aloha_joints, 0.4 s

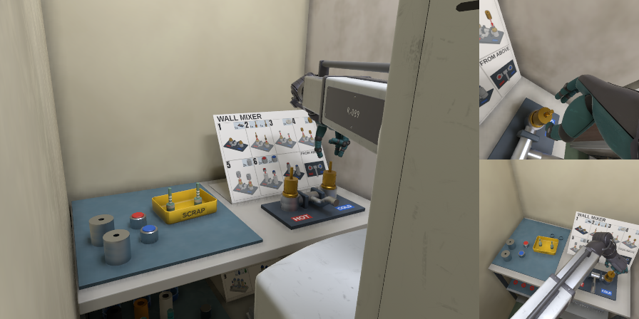R joints 19 91 145 -36 -81 77, 652 -310 169, 1 0 -100, -5 -100 0, 51, tips 16 15 121, 24 80 123, 6 82 123, -8 31 73, -18 31 66. Torso joints 699. Base. Camera -147 353 433, 88 -39 -28, -40 -92 2
[0.323, 1.587, 0.145, -0.625, -1.418, 1.349, 0.55, 0.016, 0.015, 0.121, 0.024, 0.080, 0.123, 0.006, 0.082, 0.123, -0.008, 0.031, 0.073, -0.018, 0.031, 0.066, 0.699, 0.000, 0.000, 0.000]

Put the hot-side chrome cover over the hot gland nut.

[0.228, 1.606, 0.092, -0.578, -1.303, 1.146, 0.68, 0.015, 0.009, 0.122, 0.024, 0.086, 0.123, 0.006, 0.087, 0.123, -0.008, 0.031, 0.077, -0.018, 0.033, 0.068, 0.699, 0.000, 0.000, 0.000]
